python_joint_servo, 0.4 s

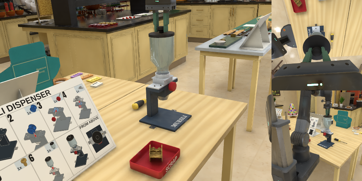R joints -3 29 66 0 84 -73, 585 -40 1161, 0 0 -100, 97 -25 0, 31. Torso joints 489. Base. Camera 281 1008 1325, 35 -86 -36, -93 -36 -6
arm.servo_j([-0.050, 0.511, 1.155, -0.004, 1.474, -1.266])
arm.gripper.move(0.031)
torso.move(0.489)
base.move(0.000, 0.000, 0.000)

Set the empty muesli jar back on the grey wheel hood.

arm.servo_j([-0.051, 0.511, 1.160, -0.004, 1.470, -1.257])
arm.gripper.move(0.000)
